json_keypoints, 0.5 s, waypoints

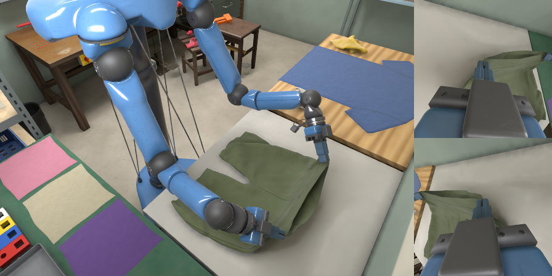R 698 -236 276, 62 49 -61, 34 -87 -36, 3. L 703 117 275, 59 -52 -62, -37 -86 36, 3. Base. Camera 755 -623 1047, -43 54 -72, 80 60 -3
{"right": {"points": [624.4, -295.6, 349.2, 694.6, -226.4, 279.7, 702.3, -246.4, 271.5]}, "left": {"points": [632.0, 179.2, 348.9, 699.0, 107.4, 279.0, 707.6, 127.2, 270.7]}, "base": [0.0, 0.0, 0.000]}

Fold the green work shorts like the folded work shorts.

{"right": {"points": [677.9, -296.2, 302.8, 742.3, -228.5, 226.8, 748.4, -245.9, 219.1]}, "left": {"points": [684.4, 177.1, 303.5, 746.4, 108.0, 226.9, 753.0, 125.2, 219.2]}}
